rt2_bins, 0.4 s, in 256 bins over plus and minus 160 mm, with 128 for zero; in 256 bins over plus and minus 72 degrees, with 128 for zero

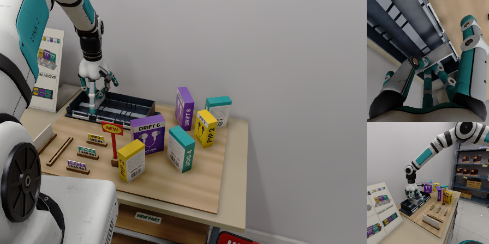R 731 110 85, 1 2 -100, 19 98 2, 2, tips 0 -7 146, 94 -31 143, 6 8 148, -6 8 148, -94 -30 143. Base. Camera -67 -183 637, 78 -3 -63, 3 -100 9

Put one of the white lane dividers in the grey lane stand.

0 128 128 123 128 128 128 255 128 129 128 128 128 128 128 129 128 128 128 128 128 128 128 128 128 128
